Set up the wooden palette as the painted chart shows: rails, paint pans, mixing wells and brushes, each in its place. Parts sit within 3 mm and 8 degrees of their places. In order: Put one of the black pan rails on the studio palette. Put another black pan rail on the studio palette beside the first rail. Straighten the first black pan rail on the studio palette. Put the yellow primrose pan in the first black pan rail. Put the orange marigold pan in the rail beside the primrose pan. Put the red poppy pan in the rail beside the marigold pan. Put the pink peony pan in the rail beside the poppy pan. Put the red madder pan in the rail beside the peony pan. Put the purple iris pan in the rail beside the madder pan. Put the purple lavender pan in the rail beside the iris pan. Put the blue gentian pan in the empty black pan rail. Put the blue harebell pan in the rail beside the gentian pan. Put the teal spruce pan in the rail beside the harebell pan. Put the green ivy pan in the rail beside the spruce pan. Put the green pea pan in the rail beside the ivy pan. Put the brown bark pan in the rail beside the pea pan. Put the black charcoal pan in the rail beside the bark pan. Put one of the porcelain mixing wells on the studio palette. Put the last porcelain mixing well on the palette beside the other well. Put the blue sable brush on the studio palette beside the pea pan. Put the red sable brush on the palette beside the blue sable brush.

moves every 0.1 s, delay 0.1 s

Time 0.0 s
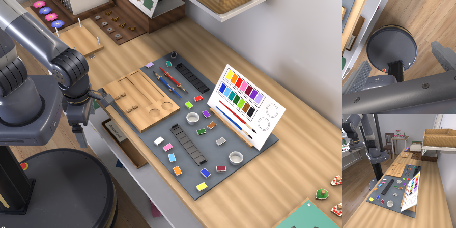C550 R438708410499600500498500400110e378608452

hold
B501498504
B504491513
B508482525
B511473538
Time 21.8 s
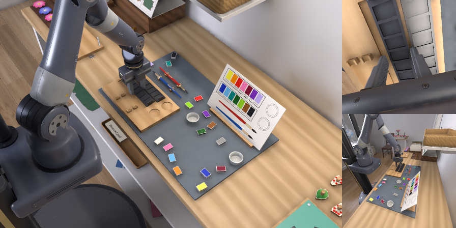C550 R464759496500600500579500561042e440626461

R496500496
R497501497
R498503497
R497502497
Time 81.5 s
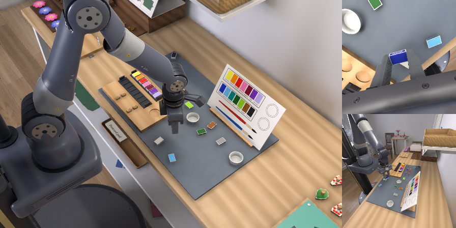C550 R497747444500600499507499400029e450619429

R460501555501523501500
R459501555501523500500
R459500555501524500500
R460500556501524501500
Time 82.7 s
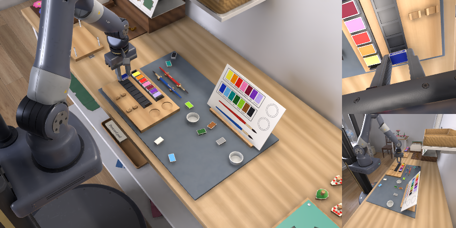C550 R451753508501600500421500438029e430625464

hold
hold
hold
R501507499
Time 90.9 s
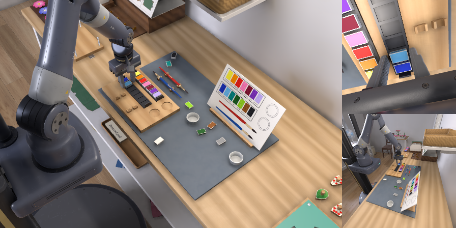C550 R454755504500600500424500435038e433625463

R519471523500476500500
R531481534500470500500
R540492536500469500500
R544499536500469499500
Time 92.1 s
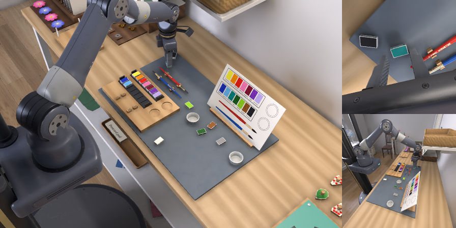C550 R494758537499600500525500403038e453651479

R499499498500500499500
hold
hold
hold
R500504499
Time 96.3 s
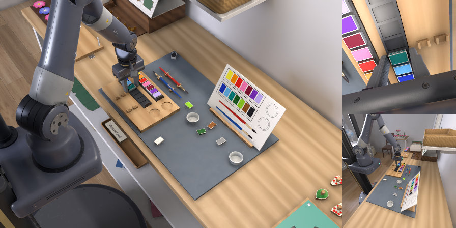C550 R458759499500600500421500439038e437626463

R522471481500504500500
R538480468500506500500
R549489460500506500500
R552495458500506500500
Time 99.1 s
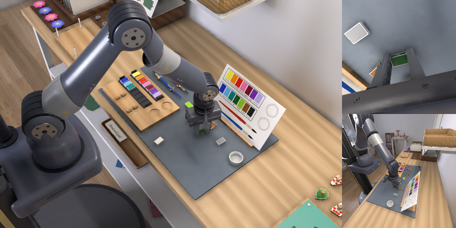C550 R523763447500600500406500467029e473637433

R492467505500498500500
R477465517500495500500
R461472529500493500500
R451483536500493500500
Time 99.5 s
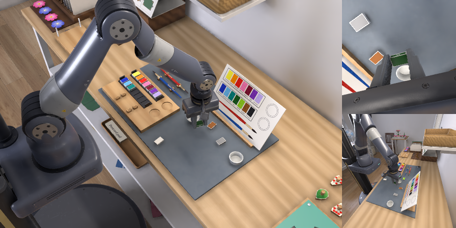C550 R519752450500600500407500464029e465629433

R448492538500493501500
R448497539500493501500
R448499539500493501500
R448500539501493500500
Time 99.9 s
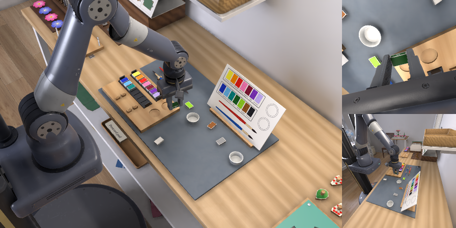C550 R497747467500600499411500454029e451622440

R448501538501493500500
R448504538501493501500
R451508537500493501500
R461514530500494501500
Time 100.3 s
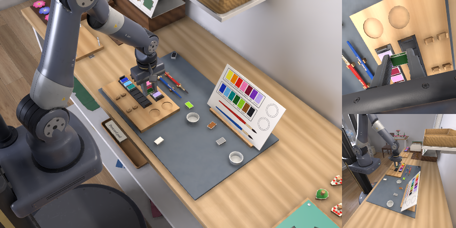C550 R474748484501600500417500444029e440620449

R473518520501496501500
R487512509501498501500
R496504502
R500500500
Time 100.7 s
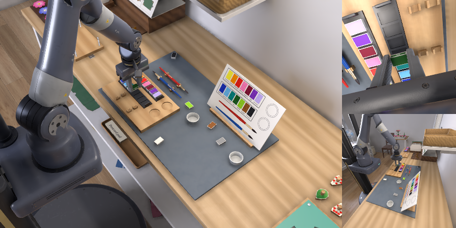C550 R462753494500600500421500439029e437623457

hold
R500501499
R500507499
R500513500
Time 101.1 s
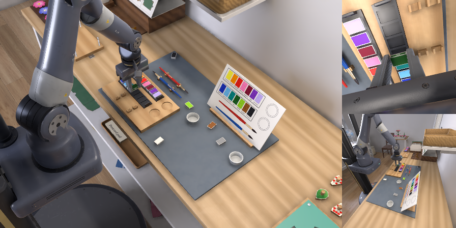C550 R462754494500600500421500439029e437623457

R500513500
R500509499
R500504499
hold
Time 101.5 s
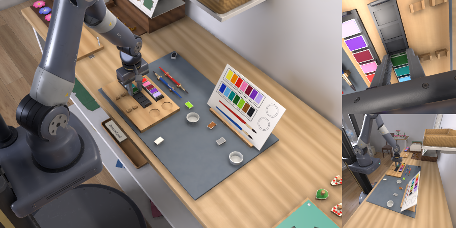C550 R462759494500600500421500439029e439626460

hold
R500501499500500500510
R500501499500500500509
hold
hold
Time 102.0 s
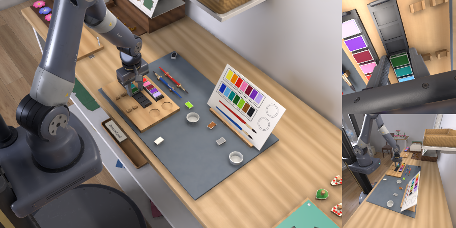C550 R462759494500600500421500439038e439626461

R502492498500497500500
R507479497500491500500
R519474494501481499500
R535480489500470499500
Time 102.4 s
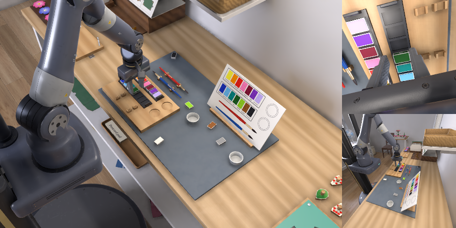C550 R464753493500600500427500431038e438624458

R546488486500463500500
R550494485500461500500
R550498485500461500500
R550500485499460499500
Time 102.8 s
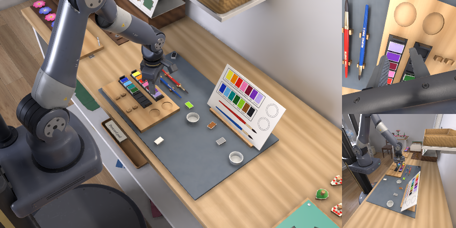C550 R487749487499600501480500402038e448624451

R551502485500460499500
R549505485500461499500
R542509487500464499500
R531513490500471499500
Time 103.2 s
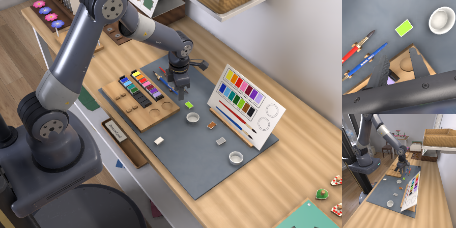C550 R506751481500600500532501405038e457629449

R518512494500481499500
R506506497
R500500499500498499500
R499499499
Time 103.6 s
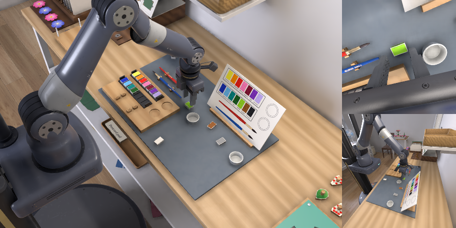C550 R513755479500600501553500415038e463634449

hold
R500505500500498500500
R500513500500493500500
R500517500500492500500
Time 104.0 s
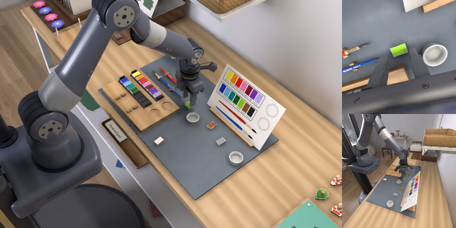C550 R513757479500600500555500417038e463634449

R500516499500495500500
R500511499
R500505499
R499501499500500500487
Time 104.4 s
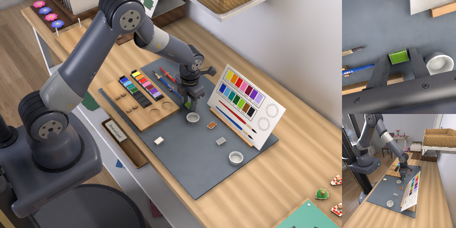C550 R513763479500600500561500420038e467638451

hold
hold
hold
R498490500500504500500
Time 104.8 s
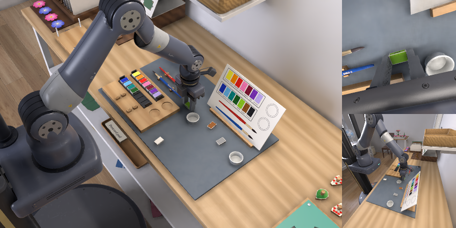C550 R513763479500600500561500420029e467638451

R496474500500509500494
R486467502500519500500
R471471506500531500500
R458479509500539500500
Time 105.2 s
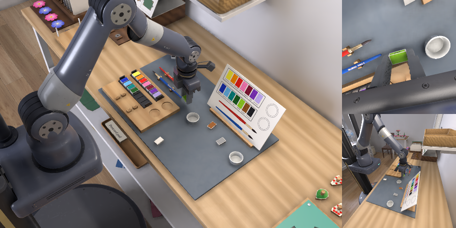C550 R509753480500600500542500409030e462633449

R451487510500542501500
R450495510501543501500
R450499510501542501500
R450501511500542501500
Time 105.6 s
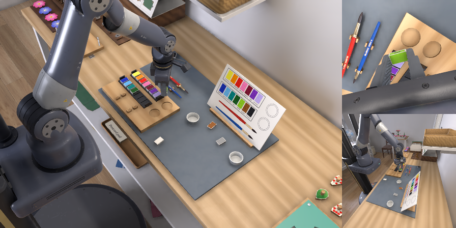C550 R488748485500600500481500402029e449624449

R450504511500542501500
R458509509501538500500
R468513506501532500500
R481512503500521501500
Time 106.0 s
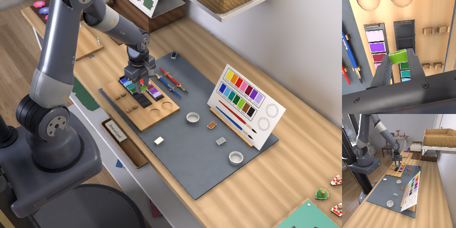C550 R468751489501600500429501429029e439621453

R492506501500509501500
R499501500
hold
hold
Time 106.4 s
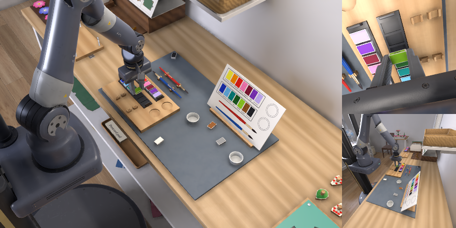C550 R465754490500600500421500439029e438622455

hold
R500506499
R500513499
R500513499
R500509499
